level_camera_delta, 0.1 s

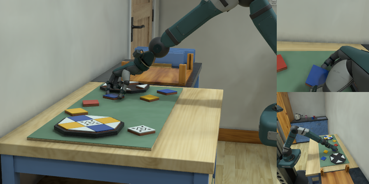R -82 383 1645, -34 88 -34, -71 0 71, 33, tips 15 14 125, 15 80 125, 6 44 70. Camera 408, 0 22 97, 100 -2 0

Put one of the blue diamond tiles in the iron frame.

R500496500500500500484t501507499i501494499m500500497
